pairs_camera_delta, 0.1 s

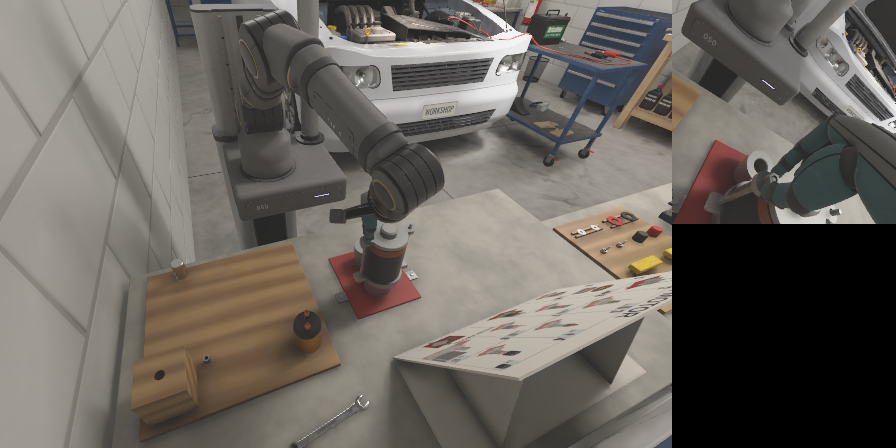R 56 18 557, -4 74 67, -4 -67 74, 2, tips 12 29 105, 13 50 106, 6 37 63. Base. Camera 1379, 4 -74 -67

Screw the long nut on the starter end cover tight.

position x=+0 y=+1 z=+0 rotation rx=-1.1 ry=+20.8 rz=+18.8 grip=-2 thumb thumb_x=+1 thumb_y=+8 thumb_z=-3 index index_x=+1 index_y=-6 index_z=-3 middle middle_x=+0 middle_y=+0 middle_z=-2 | base forward=+0 left=+0 turn_left=+0.0
